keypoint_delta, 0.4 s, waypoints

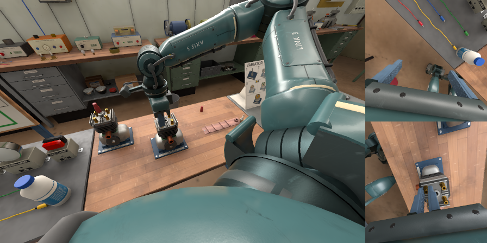R -78 319 318, 0 100 -1, -37 0 93, 10. L -532 238 -57, 1 100 0, 61 0 79, 110. Base. Head -40 45. Camera 497, 0 71 71, 100 0 0

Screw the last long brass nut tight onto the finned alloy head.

R500499500511501495491501507 L501500499499501500498500501 B500500500
